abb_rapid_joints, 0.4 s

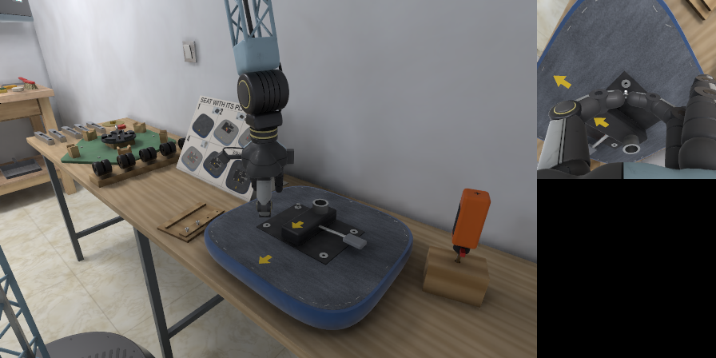R joints -5 72 -17 105 -100 -19 30, 625 -89 892, 1 3 -100, 35 94 4, 3, tips 0 -15 158, 30 110 169, 0 11 160, -30 105 171. Torso joints 849. Base. Camera 424 -736 1288, 28 86 -43, 95 -31 -2
MoveAbsJ [-5.1,71.8,-17.2,104.9,-99.6,-18.5,30.4], vmax, fine, tool0;
g_MoveTo 2.6;
Set_thumb [0.0,-14.9,158.4];
Set_index [30.3,109.5,169.2];
Set_middle [0.0,11.0,160.4];
Set_ring [-30.3,104.6,170.9];
Set_torso [849.5];
Set_base [0.0,0.0,0.0];

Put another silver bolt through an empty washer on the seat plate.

MoveAbsJ [-5.0,72.6,-16.9,104.2,-99.1,-18.1,30.0], vmax, fine, tool0;
g_MoveTo 0.0;
Set_thumb [0.0,-11.7,156.6];
Set_index [30.3,113.5,166.2];
Set_middle [0.0,6.9,158.3];
Set_ring [-30.3,104.7,170.7];
